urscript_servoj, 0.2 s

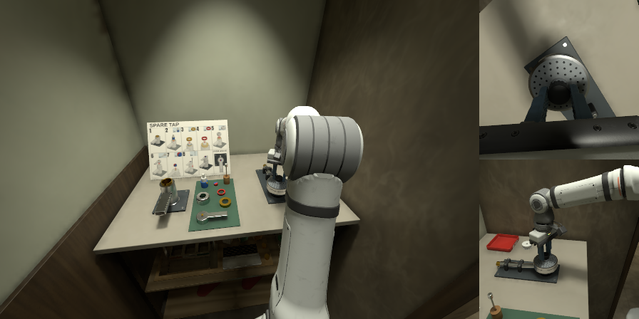R joints 29 15 95 0 71 13, 496 -240 949, -1 0 -100, 67 74 0, 31. Torso joints 312. Base. Camera 10 119 1369, 82 -29 -50, -34 -94 0
servoj([0.5020, 0.2534, 1.6555, -0.0007, 1.2385, 0.2290])
rq_move(184)
set_torso([0.312])
set_base([0.000, 0.000, 0.0000])

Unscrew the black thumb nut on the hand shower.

servoj([0.5093, 0.2526, 1.6573, 0.0128, 1.2431, -0.2928])
rq_move(253)
set_base([0.000, 0.000, 0.0001])
